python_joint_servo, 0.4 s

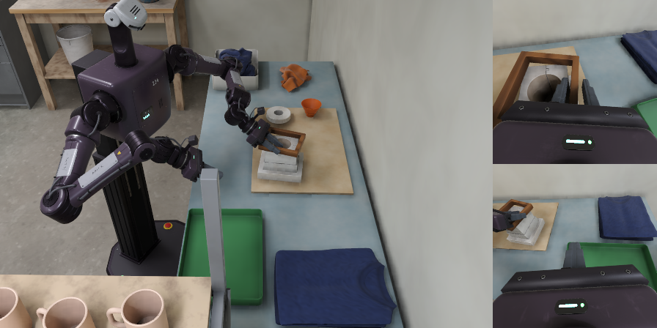R joints 35 62 -23 137 -63 -25 -78, 485 -123 266, 67 47 -58, 57 -82 0, 0. L joints 35 59 -49 127 -36 -70 -73, 543 209 165, 82 13 -56, 15 -99 -1, 28. Torso joints 766. Base. Camera 1095 -1023 1232, -37 66 -65, 88 48 -1
right.servo_j([0.619, 1.078, -0.409, 2.386, -1.108, -0.435, -1.354])
right.gripper.move(0.000)
left.servo_j([0.607, 1.024, -0.856, 2.211, -0.632, -1.224, -1.274])
left.gripper.move(0.028)
torso.move(0.766)
base.move(0.000, 0.000, 0.000)

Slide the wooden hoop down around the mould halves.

right.servo_j([0.768, 0.764, -0.630, 2.244, -1.186, -0.617, -1.284])
left.servo_j([0.483, 1.068, -0.537, 2.265, -0.928, -1.042, -1.122])
